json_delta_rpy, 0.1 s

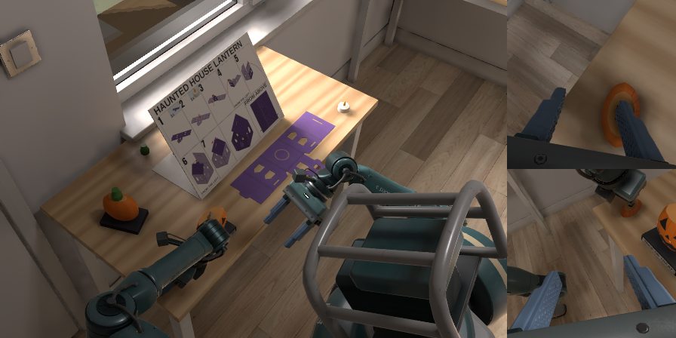R 403 -67 147, -1 82 -57, 100 1 -1, 70. L 495 198 37, 25 53 -81, 65 -71 -27, 56. Base. Camera -96 352 1139, 53 -37 -76, -56 -83 1

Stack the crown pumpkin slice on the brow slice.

{"left": {"position": {"x": 0.5, "y": -0.9, "z": -0.4}, "rotation": {"roll": -0.4, "pitch": -0.2, "yaw": 0.0}}}
